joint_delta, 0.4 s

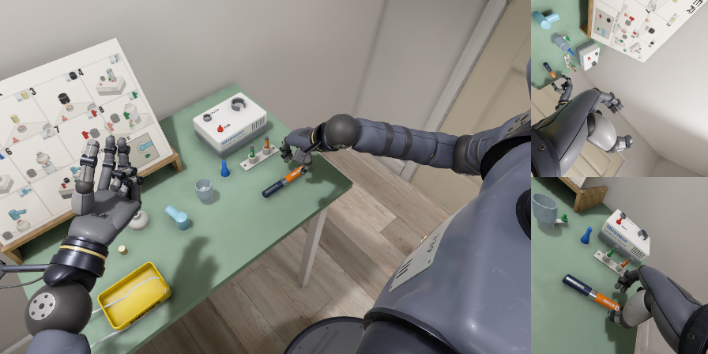R joints 15 37 -34 120 12 -84 51, 483 -209 55, 0 0 -100, 99 -14 0, 41, tips 15 19 124, 23 75 125, 7 75 125, -10 40 66, -21 39 60. L joints 24 65 -29 114 -14 22 -101, 538 192 400, 33 -61 72, -46 56 69, 52, tips 15 -13 124, 24 -80 125, 7 -80 125, -9 -40 66, -21 -39 60. Torso joints 730. Base. Camera 136 288 786, 41 -45 -80, -73 -68 1

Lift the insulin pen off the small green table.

R500500500500500500500501t500500500i500500500m500500500r500500500l500500499 L575572369528258532439500t500500500i500500500m500500500r500500500l501500500 B500500500
